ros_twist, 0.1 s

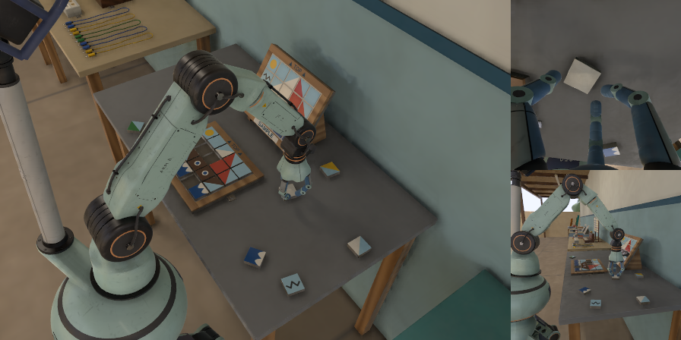R 447 -163 46, 0 -1 -100, -54 -84 1, 50, tips 0 -63 146, 15 8 146, -15 9 147. Base. Camera -298 -577 1074, 54 40 -74, 60 -80 1

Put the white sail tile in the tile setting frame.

twist: {linear: {x: 0.004, y: 0.001, z: -0.021}, angular: {x: 0.00, y: 0.00, z: 0.00}}
gripper: {position: 0.050}
thumb: {thumb_x: 0.000, thumb_y: 0.000, thumb_z: 0.000}
index: {index_x: 0.000, index_y: 0.000, index_z: 0.000}
middle: {middle_x: 0.000, middle_y: 0.000, middle_z: 0.000}
cmd_vel: {linear: {x: 0.000, y: 0.000}, angular: {z: 0.00}}
